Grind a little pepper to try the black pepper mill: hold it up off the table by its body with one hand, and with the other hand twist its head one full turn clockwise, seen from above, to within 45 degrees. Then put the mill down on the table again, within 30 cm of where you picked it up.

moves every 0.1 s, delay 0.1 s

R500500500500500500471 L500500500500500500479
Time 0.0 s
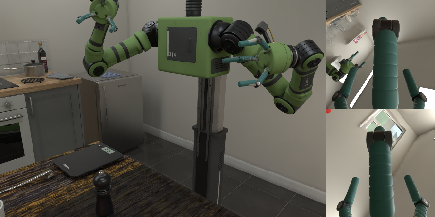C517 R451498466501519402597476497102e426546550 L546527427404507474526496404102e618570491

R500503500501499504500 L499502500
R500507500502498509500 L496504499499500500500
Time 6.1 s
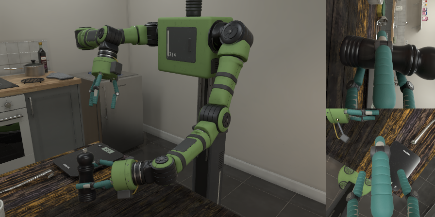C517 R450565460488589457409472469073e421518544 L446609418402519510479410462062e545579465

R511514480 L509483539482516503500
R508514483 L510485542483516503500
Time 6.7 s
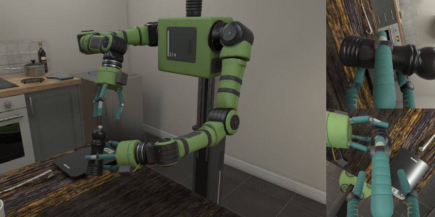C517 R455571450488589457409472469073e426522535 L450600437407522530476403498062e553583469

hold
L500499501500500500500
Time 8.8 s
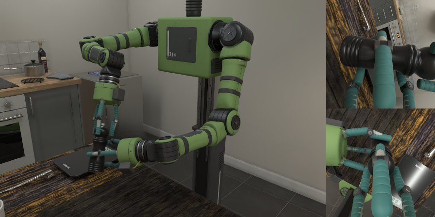C517 R453582444488589457409473469048e429527532 L451599440408522532477403500062e554584470

R500500500500500500490
R500500500500505497490
R500499500498514493500 L500499500500499501500
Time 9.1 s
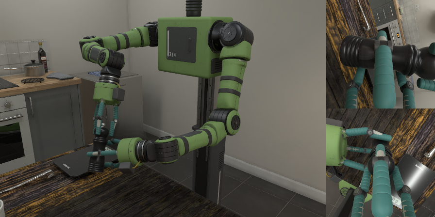C517 R453582445488589457409473469046e429527532 L451599440408522532477403500062e554584470

R500500500496529486500 L500499500500497502500
R500500500494545478500 L500500500500495503500
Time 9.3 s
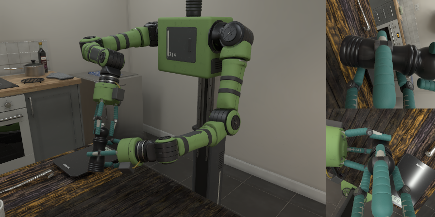C517 R453582445488589457407475474046e429528532 L451599440408522532476403500062e554584470

R500500500493556472500e504521502 L500500500500494503500
R500500500492562470500 L500500500500494503500
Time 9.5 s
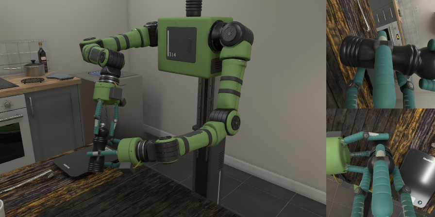C517 R453582444488589457401485496046e429529532 L451599440407521530478403499062e554584471

R500500500492563469500 L500500500500494503500
R500500500491564469500 L499500500500494503500
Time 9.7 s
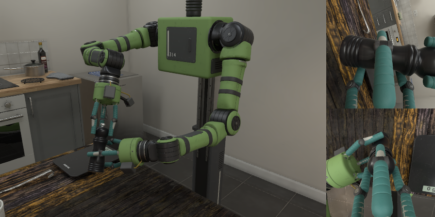C517 R453582444488589457405502530046e430533532 L451599440406520526479402498062e555585473

R500500500491564469500 L499500500500494503500
R500500501492564469500e510525501 L499500500500494503500
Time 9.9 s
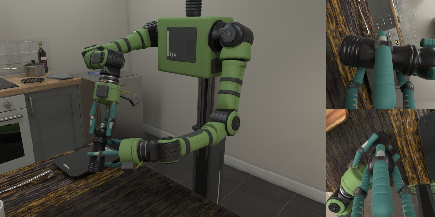C517 R453582444488589457424520562046e431537533 L450599440404518523481402497062e555586475

R500499500492564469500 L499499500500494503500
R500500500492564469500 L500500500500494503500
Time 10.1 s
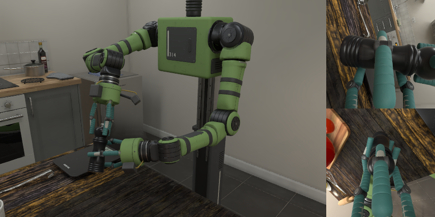C517 R453582444488589456456535583046e432541533 L450599440403516520483402496062e556587477

R500500500492564469500 L500500500500494503500
R500500500492564469500 L500500500500494503500
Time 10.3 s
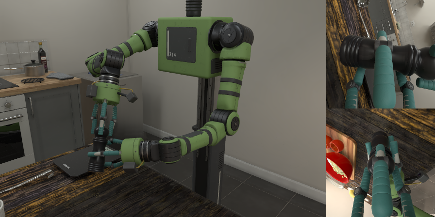C517 R453582444488589457495543590046e434545533 L450599440403515517484401495062e556587478

R500500500492565469500e518525498 L499499500500494503500
R500500500492565469500 L499499500500494504500
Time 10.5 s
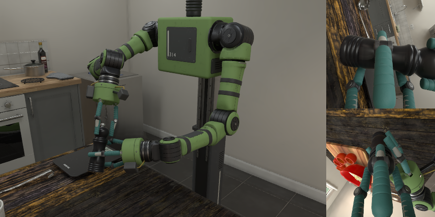C517 R453582444489589457536544582046e436549533 L450599439402513514486401494062e556588480

R500500500492565469500 L499499500500494504500
R500500500492564469500e513514499 L500500500500494503500
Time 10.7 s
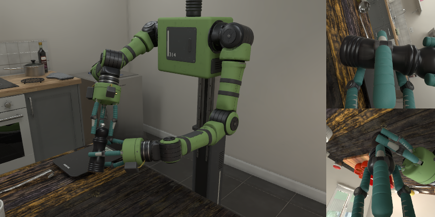C517 R453582444488589457570538560046e440553532 L450599439401512510488401493062e556588482

R500500500491564469500e506506500 L500499500500494503500
R500499500491564469500e500501501 L500499500500494503500
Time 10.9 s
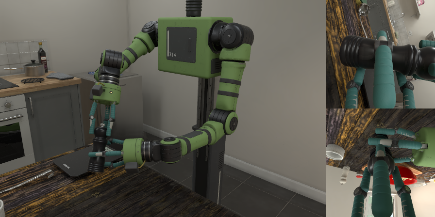C517 R453582444488590457593526528046e443556532 L450599439401510507490401492062e556589485

R500500500491564469500e499500500 L499499500500494503500
R500500500492564469500e501501499 L499500500500494503500
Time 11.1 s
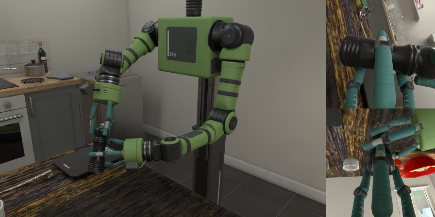C517 R453582444488589457599509491046e443557532 L450599439400508504491401492062e556589486

R500500500492564469500e500499500 L500500500500494503500
R500500500492564469500e501500499 L500499500500494503500
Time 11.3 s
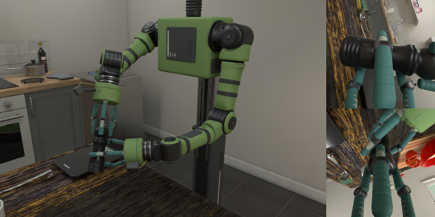C517 R453582444488589456589490456046e443557532 L450599439400507500493401491062e556589488

R500499500492564469500e500499500 L500499500500494503500
R500499501492565469500e500500499 L500499500500494503500
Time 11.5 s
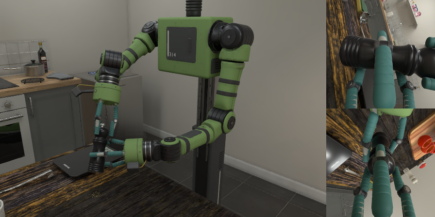C517 R453582444488589457564474428046e443557532 L450599439400505497495401490062e555589491

R500499500492565469500e500499499 L499499500500494504500
R500500500492564469500e501500499 L500500500500494504500
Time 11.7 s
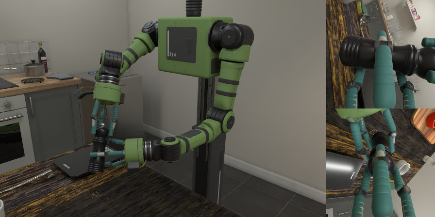C517 R453582444488589456529461412046e443557532 L449599439400504494497401490062e555590492

R500500500493558472500e502501499 L500500500500495503500
R500500500494548476500 L500500500500496502500
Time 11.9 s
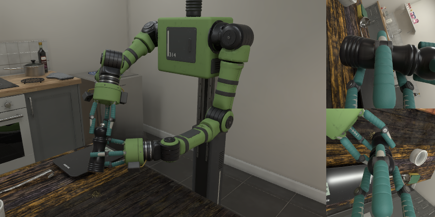C517 R453582444488589457488455411046e443557532 L449599439400502490499401489062e554590495

R500499500496533484500 L500499500499497502500
R500499500498518491500
